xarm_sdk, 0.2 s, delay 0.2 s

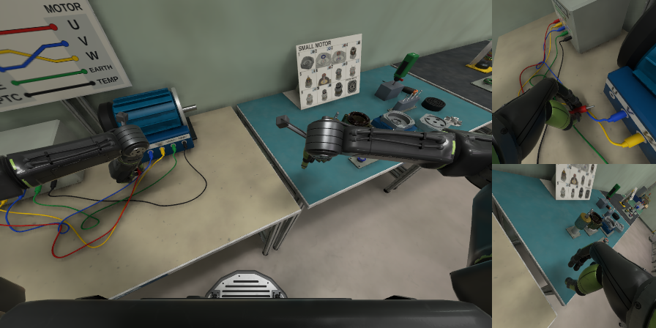R 456 -194 143, 5 6 -100, 78 -62 0, 21, tips 15 28 124, 24 65 125, 6 65 125, -10 40 66, -21 39 60. L 475 390 68, 38 -2 -93, 38 -91 17, 7, tips 13 -32 124, 24 -53 126, 7 -55 125, -10 -43 56, -22 -42 51. Base. Head 0 52. Camera 100 0 583, 62 0 -79, 0 -100 0
right.set_servo_cartesian([456.3, -194.4, 142.5, -179.9, -4.3, 51.5])
right.set_gripper_position(188)
right.move_thumb(14.8, 28.4, 124.2)
right.move_index(23.5, 64.5, 125.4)
right.move_middle(6.3, 64.8, 125.3)
right.move_ring(-9.8, 40.2, 65.9)
right.move_little(-21.4, 38.7, 59.7)
left.set_servo_cartesian([474.5, 389.6, 68.1, 169.3, -19.5, 26.1])
left.set_gripper_position(62)
left.move_thumb(13.4, -31.9, 124.0)
left.move_index(23.8, -52.8, 126.2)
left.move_middle(6.5, -54.9, 125.3)
left.move_ring(-9.8, -43.1, 55.8)
left.move_little(-21.9, -41.9, 51.0)
base.move(0.0, 0.0, 0.0)
head.move(0.0, 51.6)

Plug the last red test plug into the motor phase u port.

right.set_servo_cartesian([455.5, -194.2, 142.7, -179.9, -4.4, 51.5])
right.move_thumb(15.0, 28.4, 124.2)
right.move_index(23.1, 64.8, 125.4)
right.move_middle(5.9, 64.9, 125.3)
right.move_ring(-9.9, 40.2, 65.7)
right.move_little(-21.0, 39.2, 59.4)
left.set_servo_cartesian([480.7, 386.2, 62.6, 168.6, -20.2, 28.2])
left.set_gripper_position(0)
left.move_thumb(17.4, -45.9, 120.0)
left.move_index(21.8, -44.8, 123.2)
left.move_middle(5.5, -47.9, 122.3)
left.move_ring(-9.9, -43.4, 55.7)
left.move_little(-21.6, -41.9, 51.0)
base.move(0.0, -0.1, 0.0)
